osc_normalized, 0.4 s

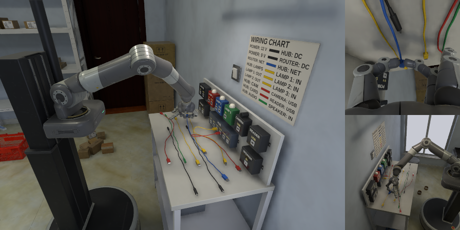R 658 337 50, 9 50 -86, -97 25 5, 8, tips 0 -18 158, 30 108 171, 0 13 161, -30 103 173. Camera 507 -860 671, 4 89 -45, 100 -4 -1

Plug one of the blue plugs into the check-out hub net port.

[-0.003, 0.000, 0.057, 0.000, 0.000, 0.000, 1.00, 0.000, -0.045, 0.032, 0.000, -0.008, 0.004, 0.000, 0.060, 0.048, 0.000, -0.013, 0.008]
